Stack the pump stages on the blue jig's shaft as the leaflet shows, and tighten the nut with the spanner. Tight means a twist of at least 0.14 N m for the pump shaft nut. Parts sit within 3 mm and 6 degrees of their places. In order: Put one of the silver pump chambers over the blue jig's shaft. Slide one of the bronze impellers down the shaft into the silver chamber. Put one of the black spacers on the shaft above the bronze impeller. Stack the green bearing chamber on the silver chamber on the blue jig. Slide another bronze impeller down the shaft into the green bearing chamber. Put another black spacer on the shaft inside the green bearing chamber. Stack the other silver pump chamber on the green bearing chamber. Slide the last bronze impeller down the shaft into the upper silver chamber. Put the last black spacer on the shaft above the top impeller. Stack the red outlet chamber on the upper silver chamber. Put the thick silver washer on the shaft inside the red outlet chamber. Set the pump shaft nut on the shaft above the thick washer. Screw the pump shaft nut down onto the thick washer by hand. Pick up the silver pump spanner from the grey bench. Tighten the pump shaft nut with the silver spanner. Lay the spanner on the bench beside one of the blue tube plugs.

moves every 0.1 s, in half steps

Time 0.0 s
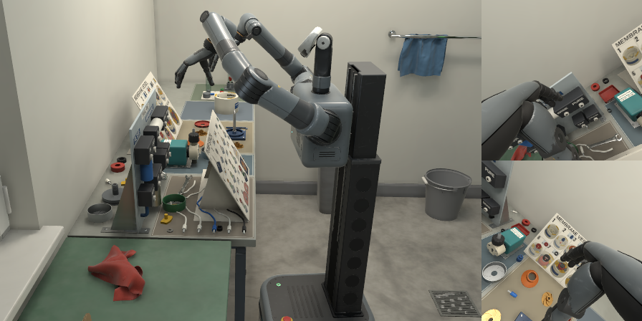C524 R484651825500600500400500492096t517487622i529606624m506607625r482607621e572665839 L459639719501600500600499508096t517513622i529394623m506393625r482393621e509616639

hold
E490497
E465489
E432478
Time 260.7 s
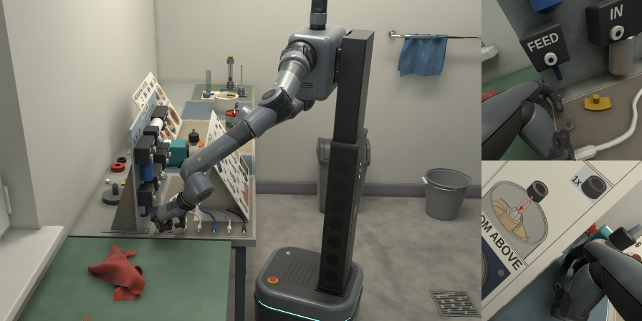C524 R481735760497600499404496474011t517526607i526565609m506544574r487540567e573686828 L445736627501596529599496510018t517478608i526430609m506456575r487460567e528636649

Rm500500501r500500501
Ri500501500
hold
L501502502
L499504504
L501506508
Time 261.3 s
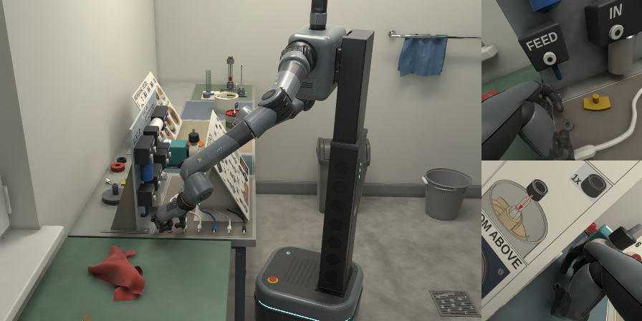C524 R482735760497600499404496473011t518527607i526566609m506544575r487540567e573686828 L445737628501596529599496510018t517478608i526430609m506456575r487460567e528636649

L501506508
L500508506
L498508505
L499510503499500503500
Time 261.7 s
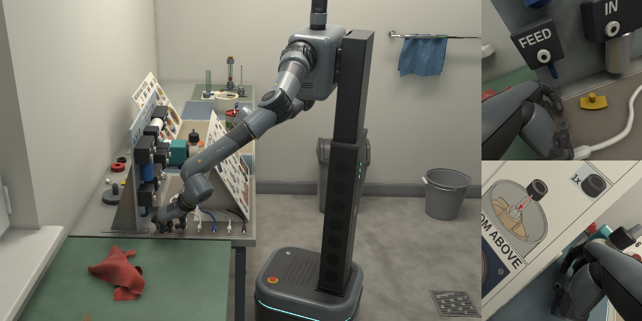C524 R482735760497600499404496473011t518527607i526566609m506544575r487540567e573686828 L445739629501596529599496509018t517478608i526430609m506456575r487460567e528637650

L500510500
L500500500500500500500
L501500502
hold
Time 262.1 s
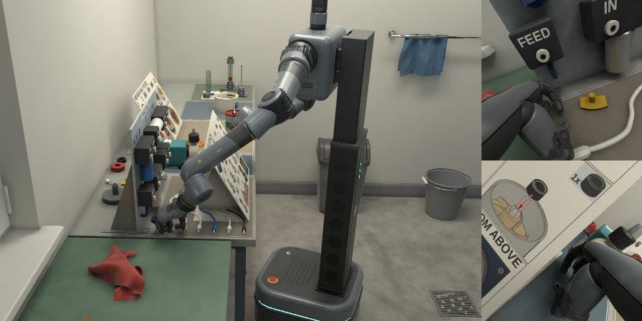C524 R482735760497600499404496473011t518527607i526566609m506544575r487540567e573686828 L444739629500596528600497509018t518478608i526430609m506456575r487460567e528637650

L500500500
hold
Lt499500499
Lt499498499i500501500
Lt500495500i500505500
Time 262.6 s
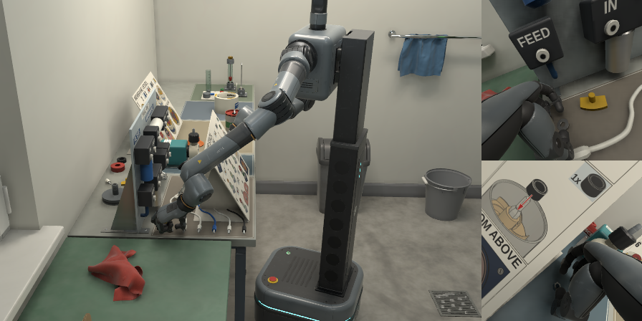C524 R482735760497600499404496473011t518527607i526566609m506544575r487540567e573686828 L444739629500596529600497509018t517477607i526430609m506456575r487460567e528637650

hold
Li499505500
Lt500498500i500505500
Lt500498500i500505500
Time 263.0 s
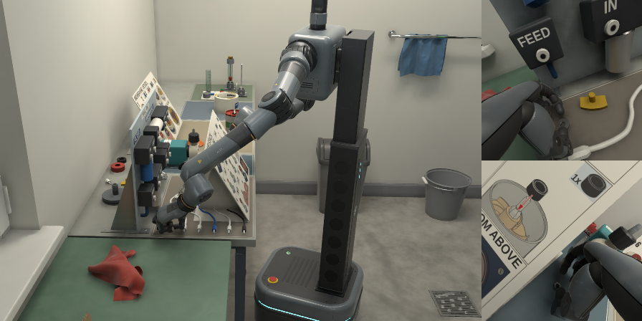C524 R482735760497600499404496473011t518527607i526566609m506544575r487540567e573686828 L444739629500596529600497509010t518473608i525436609m506456575r487460567e528637650

Lt500498500i500505500
Lt500497500i500505500
Lt500497500i500505500
Lt500497500i500505500
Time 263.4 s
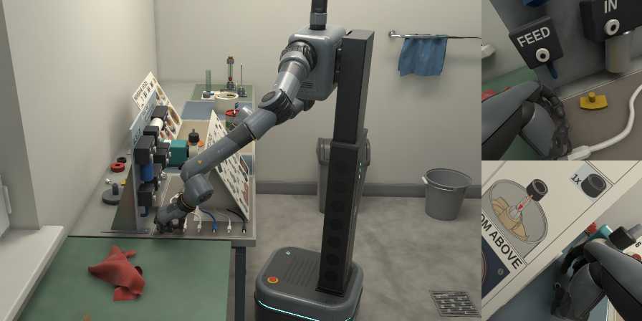C524 R482735760497600499404496473011t518527607i526566609m506544575r487540567e573686828 L444739629500596529600497509004t518470608i525443609m506456575r487460567e528637650

Lt500497500i500505500
Lt500496500i500505500
Lt500496500i500504500
Lt500495500
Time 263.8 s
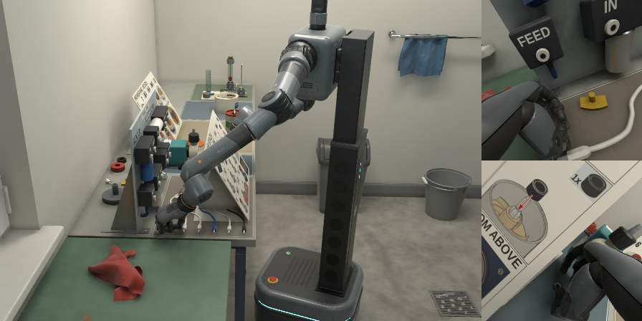C524 R481735760497600499404496473011t518527607i526566609m506544575r487540567e573686828 L444739629500596529600497510000t518466608i524448609m506456575r487460567e528637650

Lt500495500
Lt500495500
Lt500495500
Lt500499499i500501499
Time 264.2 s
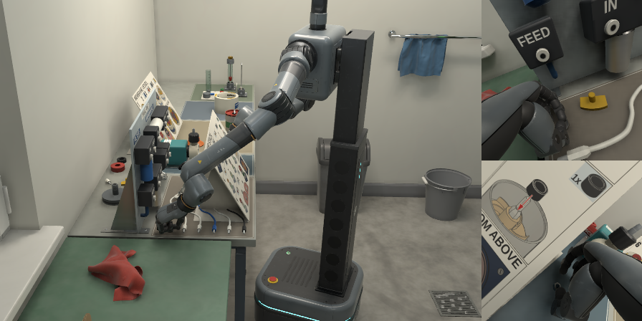C524 R481735760497600499404496473011t518527607i526566609m506544575r487540567e573686828 L444739629500596529600497509000t517461608i524449609m506456575r487460567e528637650

Lt500498498i500503498m500500498r500500499
Lm500500497r500500497
Lt500501499i500499499m500500498r500500498
Lt500509501i501489501m500500501r500500501
Lt500515502i502482501m500500502
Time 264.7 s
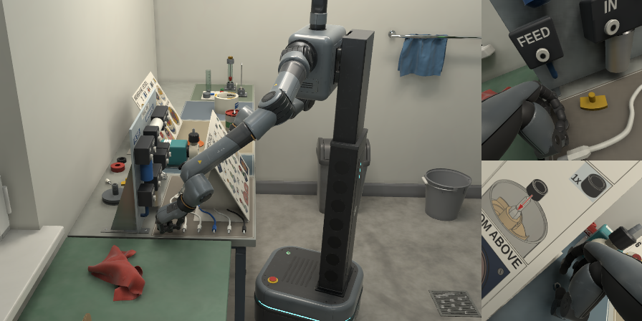C524 R482735760497600499404496473011t518527607i526566609m506544575r487540567e573686828 L444739629500596529600497509000t517462607i524449608m506456572r487460564e528637650

Lt500515500i502483500m500500502
Li501490500
Lm500500501
hold
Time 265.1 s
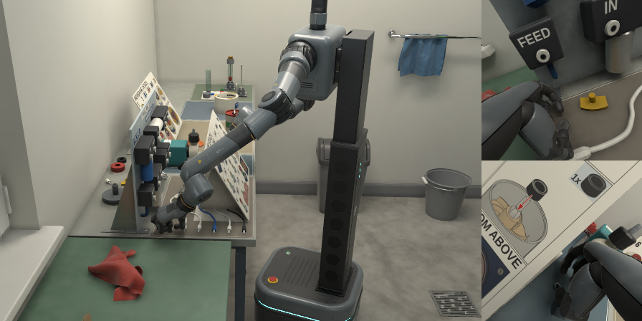C524 R481735760497600499404496473011t518527607i526566609m506544575r487540567e573686828 L444739629500596529600497509017t517476607i526430609m506456575r487460566e528637650

Lt500502500
L502496499
L503488501t500503501
L501484502t500502501
L501484502t500500501
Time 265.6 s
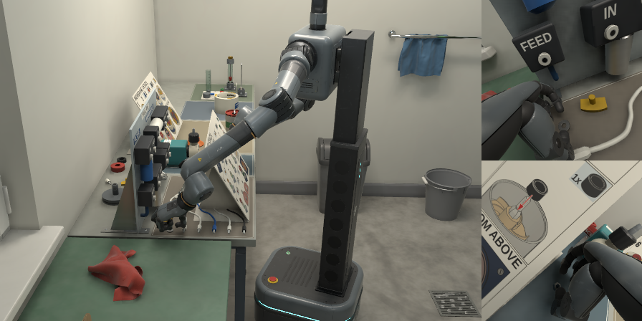C524 R481735760497600499404496473011t518527607i526566609m506544575r487540567e573686828 L445737629500596528599497510019t517478607i526430609m506456575r487460566e529635649

L500490500t500499500
hold
L500498500
hold
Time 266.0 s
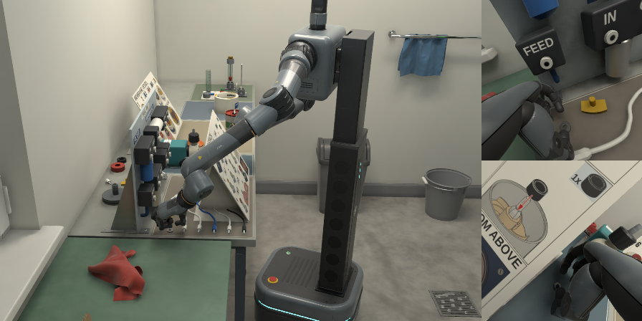C524 R481735760497600499404496473011t518527607i526566609m506544575r487540567e573686828 L445736629500596529599497510018t517478608i526430609m506456575r487460566e529634648

L500498500500502500500
L502498495496508501500
L507498491492518501500
L509498489488526502500
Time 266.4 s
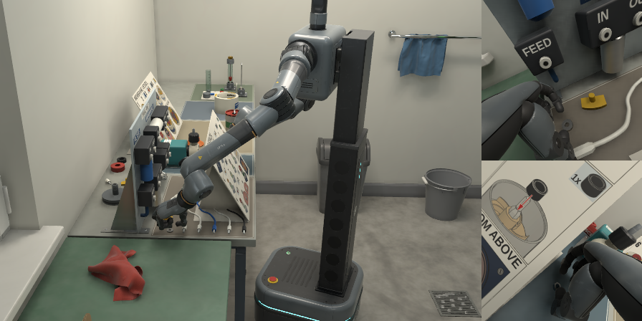C524 R481735760497600499404496473011t518527607i526566609m506544575r487540567e573686828 L445735628502597526600498503018t517478608i526430609m506456575r487460566e530635648

L509498489484530503500
L509498490480530505500
L509498495479530507500
L506498498480532509500
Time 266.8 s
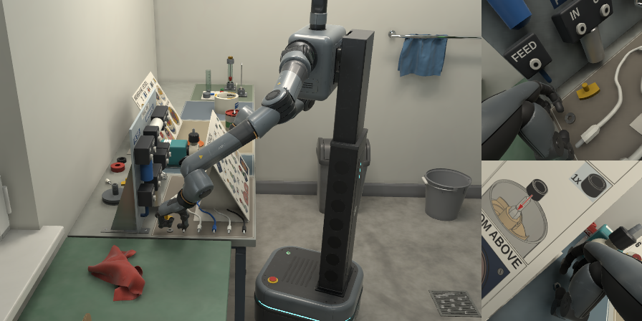C524 R481735760497600499404496473011t518527607i526566609m506544575r487540567e573686828 L447735625502599510597501477018t517478608i526430609m506456575r487460566e531636648

L504498499480532509500
L501500502480530509500e506500498
L500502506482530510500
L498502507483530512500
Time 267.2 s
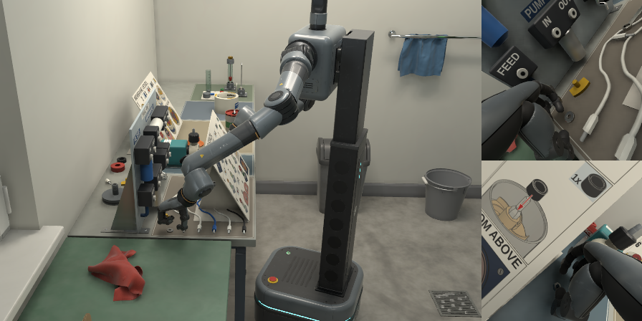C524 R481735760497600499404496473011t518527607i526566609m506544575r487540567e573686828 L447735626495600496589503454018t517478608i526430609m506456575r487460566e533637648

L499502509482528515500
L498502511482528517500
L496504512484530516500
L494504513486526515500e508514504
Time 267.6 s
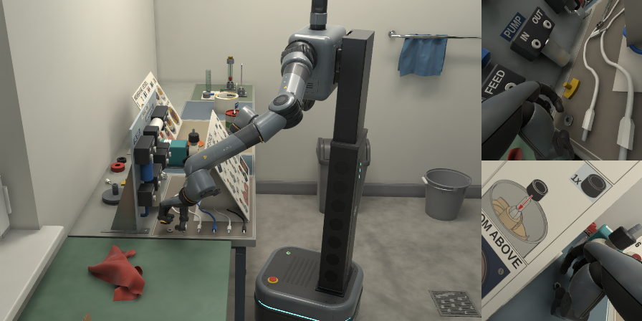C524 R482735760497600499404496473011t518527607i526566609m506544575r487540567e573686828 L446736627481597486576506435018t517478608i526430609m506456575r487460566e536640648

L492502513490520514500
L497502510493512509500
L499500504
hold
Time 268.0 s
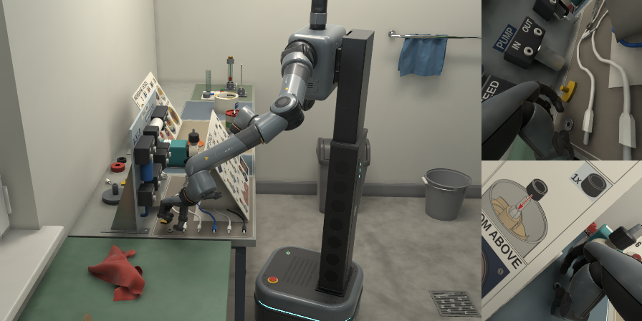C524 R482735760497600499404496473011t518527607i526566609m506544575r487540567e573686828 L445736629474595484571507429018t517478608i526430609m506456575r487460566e537641649

hold
hold
L498504501
L496506499502500499500
L496508499
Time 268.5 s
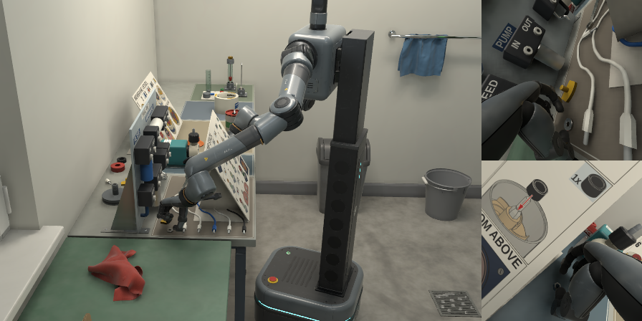C524 R482735760497600499404496473011t518527607i526566609m506544575r487540567e573686828 L444737629474595484571507430018t517478608i526430609m506456575r487460566e537642649

L494508500
L496510499
L496510499
L498510501
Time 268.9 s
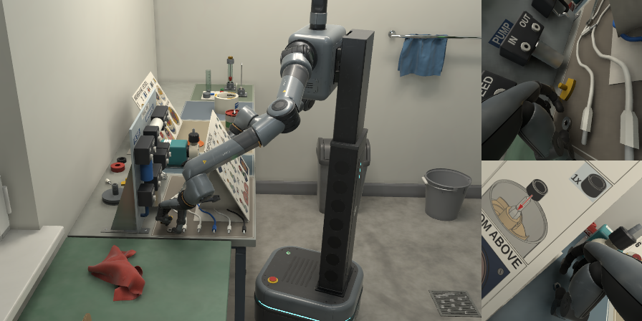C524 R482735760497600499404496473011t518527607i526566609m506544575r487540567e573686828 L443739629474595485571508430018t517478608i526430609m506456575r487460566e535645651

L500510500
L500510500
L500510500
L500500500
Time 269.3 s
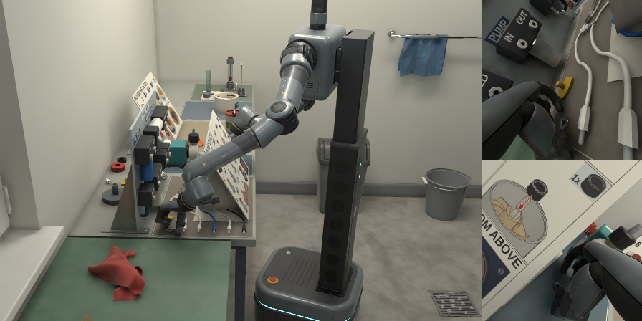C524 R482735760497600499404496473011t518527607i526566609m506544575r487540567e573686828 L443740629474595485571508430018t517478607i526430609m506456575r487460566e534646652

hold
hold
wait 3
Li500501500
Lt500495500i499505500
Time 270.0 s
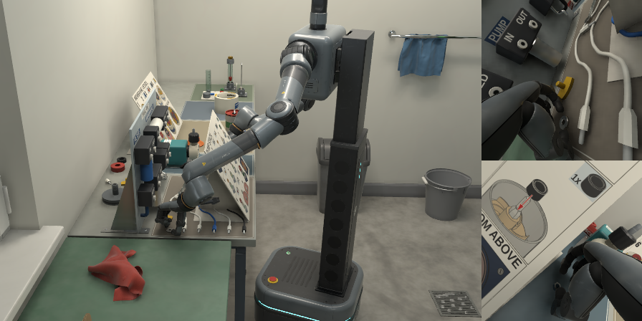C524 R482735760497600499404496473011t518527607i526566609m506544575r487540567e573686828 L443740629474595485571508430018t517478608i526430609m506456575r487460566e534646652

hold
Li499505500
Li499505500
Lt500498500i499505500
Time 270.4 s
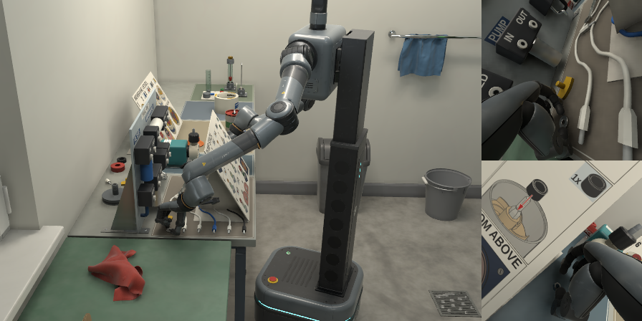C524 R481735760497600499404496473011t518527607i526566609m506544575r487540567e573686828 L443740629474595485571508430010t517473608i525437609m506456575r487460566e534646652

Lt500498500i499505500
Lt500497500i499505500
Lt500501500i500501500
Lt501498499i500503498m500500499r500500499
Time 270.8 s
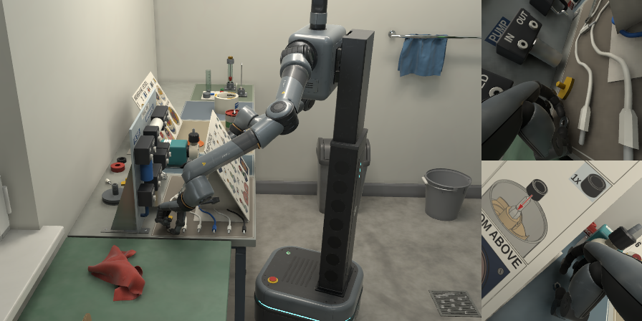C524 R482735760497600499404496473011t518527607i526566609m506544575r487540567e573686828 L443740629474595485571508430007t517472608i525440610m506456575r487460566e534646652

Lt501497498i500503497m500500497r500500497
Lt501495498i500504498
Lm500500497r500500497
Lm500500497r500500497
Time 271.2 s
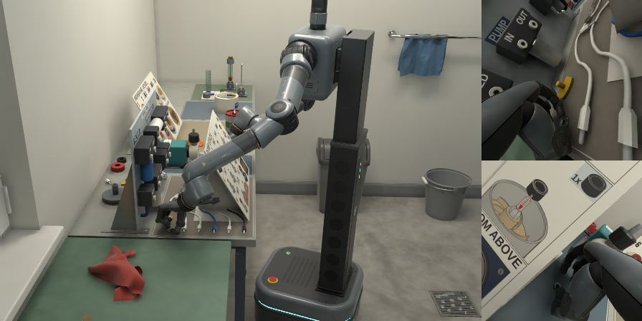C524 R482735760497600499404496473011t518527607i526566609m506544575r487540567e573686828 L443740629474595485571508430007t517471608i525440609m506456572r487460563e534646652

Lm500500497
Lm500500497r500500497
hold
Lm500500497r500499498
R500500500500504500500
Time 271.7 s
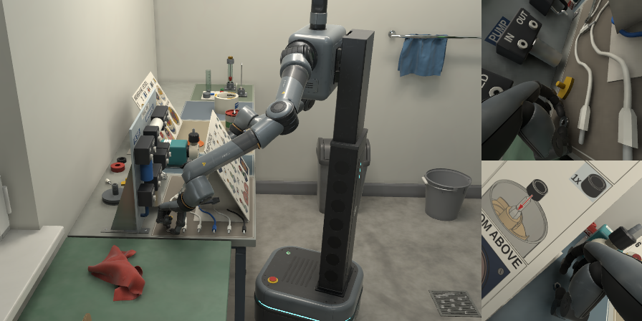C524 R482735760497600499404496473011t518527607i526566609m506544575r487540567e573686828 L443740629474595485571508430007t517471608i525440609m506456568r487459560e534646652

R500500500500508500500
R501502502500512500500 Lm500500498r500499499
R501502502500514500500
R501502502500514500500
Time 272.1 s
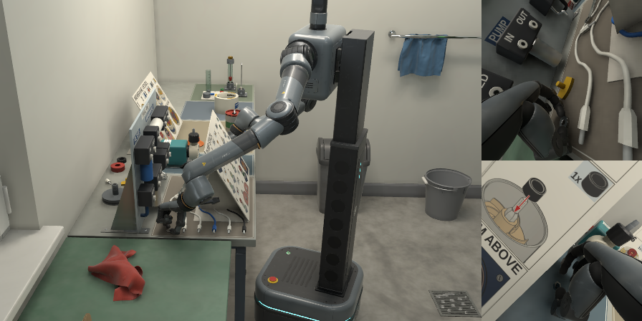C524 R482735760496600499402496481011t518527607i526566609m506544575r487540567e574687826 L443740629474595485571508430007t517471608i525440609m506456565r487458558e534646652

R501502502500514500500
R500502500500514500500
R500502500500514500500
R501504502500514500500
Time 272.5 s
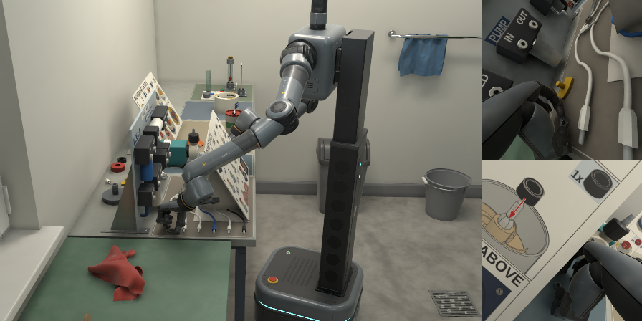C524 R482736760496600499401496491011t518527607i526566609m506544575r487540567e575687823 L443740629474595485571508430007t517471608i525440609m506456565r487458558e534646652

R501508502500516500500
R500510500500514500500
R500510500
R500512500
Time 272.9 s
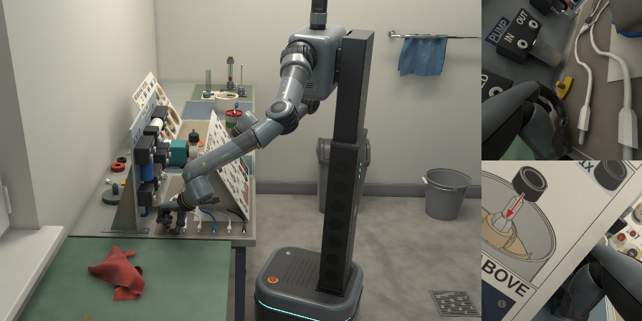C524 R482738761496600499400496501011t518527607i526566609m506544575r487540567e576688820 L443740629474595485571508430007t517471608i525440609m506456565r487458558e534646652

R500512500500500500500
R500510500
R500510500
R500510500
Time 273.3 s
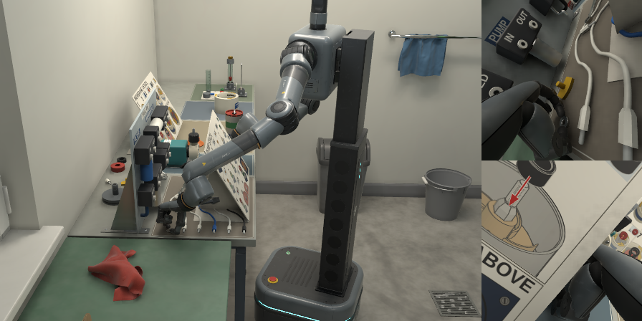C524 R482740761496600499400496501011t517527607i526566609m506544575r487540567e576687819 L443740629474595485571508430007t517471608i525440609m506456565r487458558e534646652

R500500500t500499501 L500500500
hold
hold
hold
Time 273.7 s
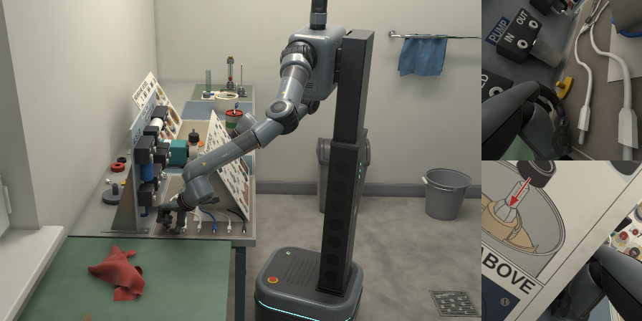C524 R482740760497600499400497501012t517526607i526566609m506544575r487540567e576688819 L443740629474595485571508430007t517471608i525440610m506456565r487458558e534646651

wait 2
Rt500502500i500498500
R501500502t500505500i499495500
hold
Ri499495500
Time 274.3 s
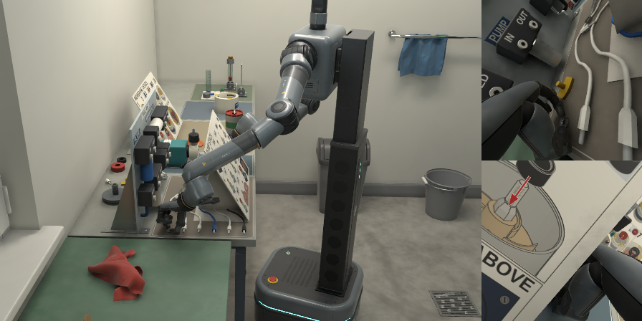C524 R482740761497600499400497501006t517531607i525562609m506544575r487540567e576688820 L443740629474595485571508430007t517471608i525440609m506456565r487458558e534646651

Ri499495500
Rt500501500i499495500
Rt500501500i499495500
Ri500497500
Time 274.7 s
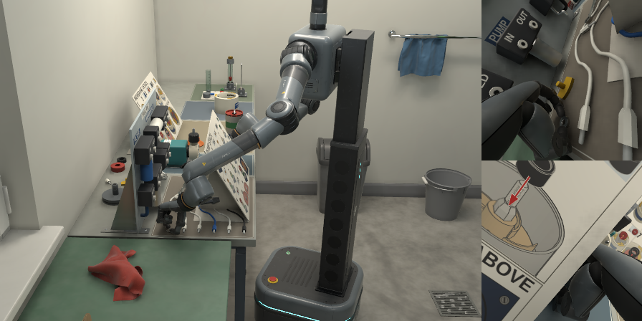C524 R482739761496600499400496501002t517532608i525557609m506544575r487540567e576688820 L443740629474595485571508430007t517471608i525440610m506456565r487458558e534646651

Rt500501499i500499499m500500499r500500499
Rt501503499i500498498m500500497r500500497
hold
Rt501504499i500496498m500500497r500500497
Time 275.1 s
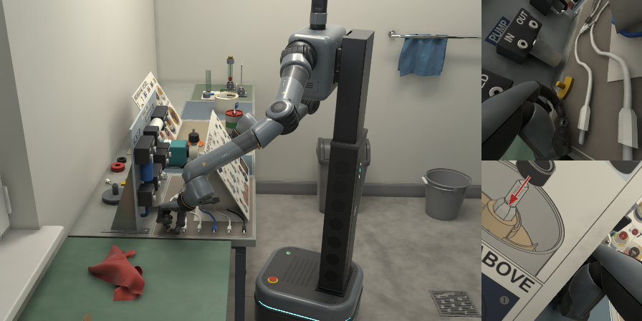C524 R482740761497600499400497501002t517532607i525557609m506544572r487540565e576688820 L443740629474595485571508430007t517471608i525440610m506456565r487458558e534646651

Rm500500497r500500497
Rm500500497r500500497
Rm500500497r500500497
Rm500500497r500500497
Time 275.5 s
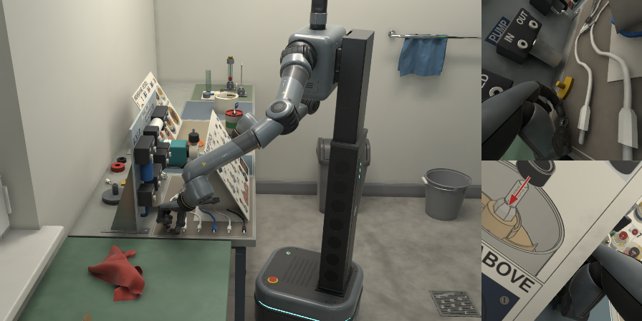C524 R482740761496600499400496501001t517532607i525556609m506544569r487541561e576688820 L443740629474595485571508430007t517471608i525440610m506456565r487458558e534646651

R500496500 L502496499
R500490500m500500497r500501498 L504490501
R500486500 L506484500
R500480500 L509480497
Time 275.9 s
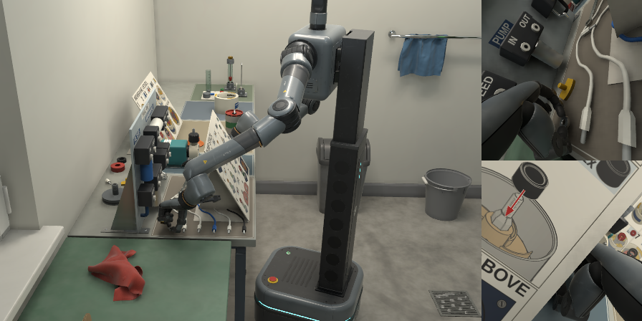C524 R482737761497600499400497501001t517532607i525556609m506544565r487541559e577688820 L444738629475595485571507430007t517471608i525440610m506456565r487458558e536644650

R500464500 L511478494
R500448500 L511476494
R501432502 L512470492
R501418504 L515464488
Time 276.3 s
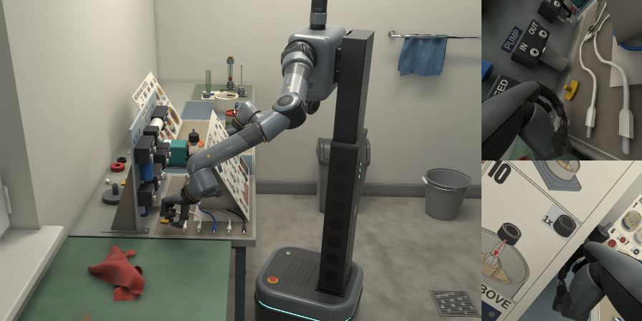C524 R482725761496600499400496501001t517532607i525556609m506544565r487542559e577688819 L447732627474595484571508430007t517471608i525440610m506456565r487458558e539640648

R501410510 L519458483
R502408518e475496519 L523454481
R507404533e460490550 L523448479e523456486
R511404551e473490550 L522442478e523452488
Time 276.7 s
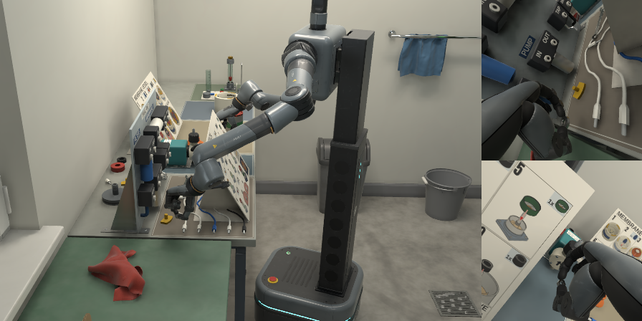C524 R483704766496600499400496501001t517532607i525556609m506544565r487542559e572687824 L451721622474595484571507430007t517471608i525440610m506456565r487458558e545632645

R518414576e500496542 L521432482e526450489
R524428595e519500544 L521424486500502500500e533456491
R527450609e537498553 L516412492502508499500e539474495
R528470617e552496558 L511402496500512500500e542494500
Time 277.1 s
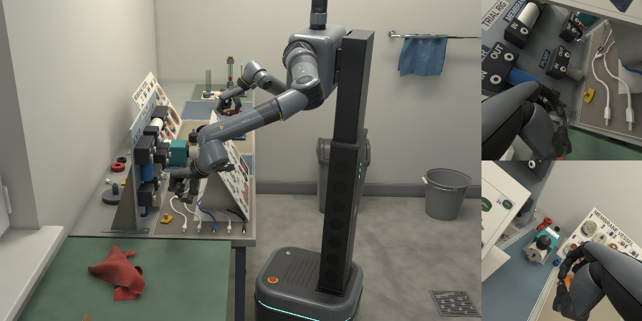C524 R488690787496600499400496501001t517532607i525556609m506544565r487542559e576686834 L455703619474595486568508427007t517471608i525440610m506456565r487458558e552623643

R530486623e563492561 L509394497500514500500e541512503
R531496625e572488560 L510390499500516500500e532526506
R530498623e576482554 L510388505500518500500e520536508
R530500623e576476548 L509388514500518500500e507542508
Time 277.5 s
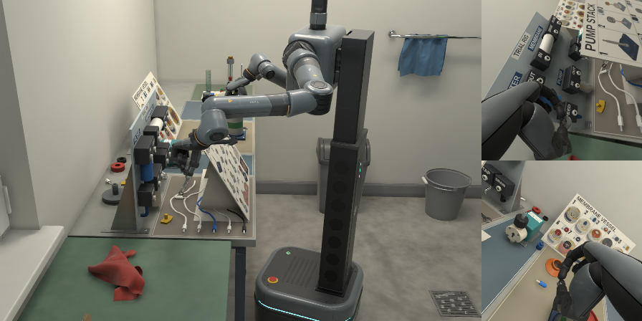C524 R494689811496600499400496501001t517532607i525556609m506544565r487542559e591683847 L457682620472595488560508420007t517471608i525440609m506456565r487458558e559627644

R530502623 L505394534502518499500e502526506
R530502623 L503404556502518499500e497516503
R530500623 L496422580499518498500e497514503
R532500622 L491442596500518500500
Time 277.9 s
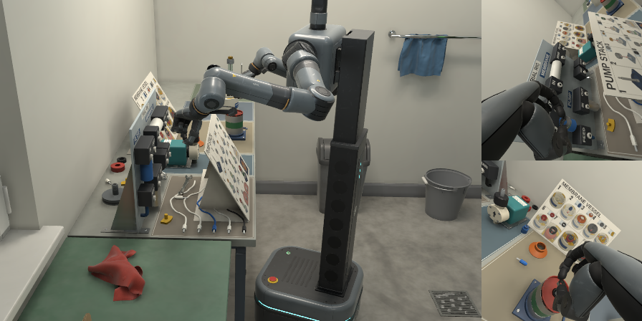C524 R501689841496600499400496500001t517532607i525556609m506544565r487542559e607677855 L457660634471595492547507412007t517471608i525440609m506456565r487458558e559632645

R532500622 L489464608502518499500
R530500623 L487480610502518499500
R530500623 L487490604500516500500t500498499e493496498
R529502621502502499500 L489494591500512500500m500500501e493494498
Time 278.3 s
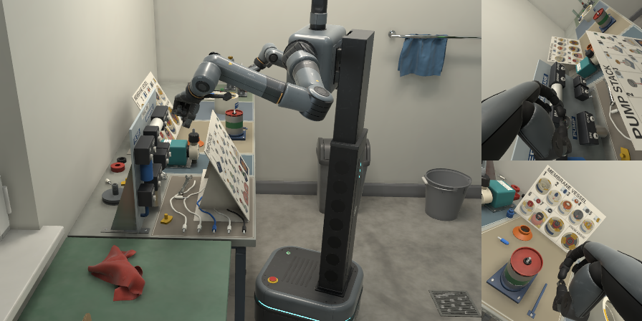C524 R508689868496600499400496500001t517532607i525556609m506544565r487542559e618670860 L454656657471595495536507407007t517471608i525440609m506456565r487458558e559632645

R529502613e516484509 L493496566t500499500i500504498m500500502r500500501e493496498
R525500597 L495498540m500500503r500501502e496498499
R519500567 L498500518503502501500e500500500
R510498541 Lt500498499m500500502r500501502
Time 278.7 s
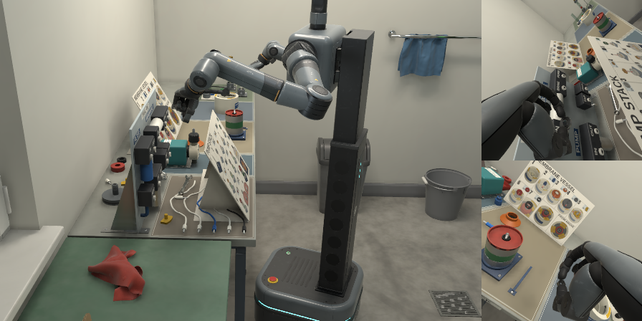C524 R512689886496600499400496501001t517532607i525556609m506544565r487542559e620667862 L453655665470595497534507406007t517472608i525441609m506456568r487459560e558631645

R504500518
hold
R500500500
hold
L501500502
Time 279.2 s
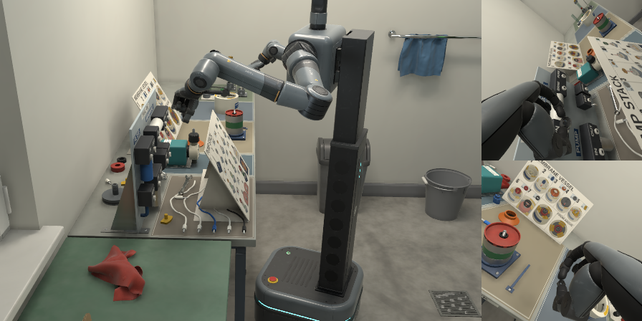C524 R513689888497600500400497501001t517532607i525556609m506544565r487542559e620666863 L453655665470595497534508406007t517472608i525441609m506456568r487459561e558631645

L500502513
L500506530499502498500
L498512556499506498500
L498518581499508498500
